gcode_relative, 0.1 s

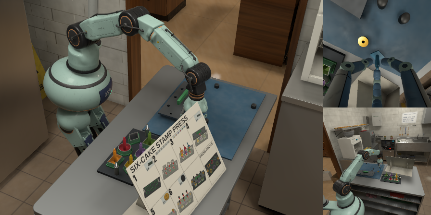R 590 -276 77, 0 0 -100, 99 -15 0, 24, tips 0 -20 147, 17 10 146, -17 10 146. Base. Camera 859 -1611 1211, -23 76 -61, 95 30 2

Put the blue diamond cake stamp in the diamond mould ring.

G91 G1 X0.1 Y0.0 Z-3.2
